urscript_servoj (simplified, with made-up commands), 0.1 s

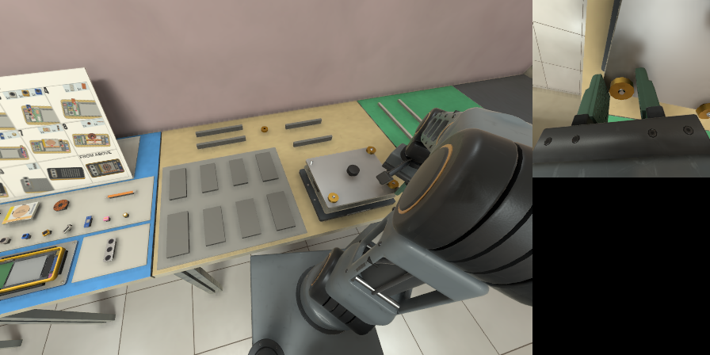R joints 41 -4 125 0 60 -168, 301 -210 81, 0 0 -100, 80 60 0, 35. Torso joints 385. Base. Head -4 54. Camera 12 161 548, 58 -4 -81, -7 -100 0
servoj([0.7165, -0.0751, 2.1807, 0.0004, 1.0428, -2.9253])
rq_move(161)
set_torso([0.385])
set_base([0.000, 0.000, 0.0000])
set_head([-0.0716, 0.9499])

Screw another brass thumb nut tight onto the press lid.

servoj([0.7165, -0.0751, 2.1808, 0.0003, 1.0427, -2.9268])
rq_move(199)
set_base([0.000, 0.000, 0.0001])
